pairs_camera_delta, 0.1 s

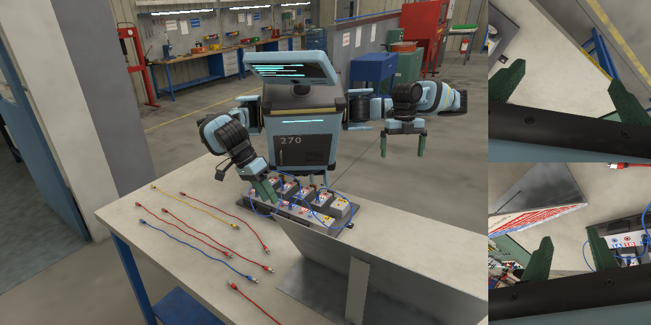R 71 100 808, 52 84 19, -38 3 92, 46. L 556 -32 1005, 7 96 27, 98 -2 -17, 110. Base. Camera 686, -10 -89 -45

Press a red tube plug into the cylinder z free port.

R: position x=-12 y=+7 z=-9 rotation rx=-7.4 ry=-6.4 rz=-0.2 | L: position x=+0 y=+0 z=+0 | base forward=+0 left=+0 turn_left=+0.0
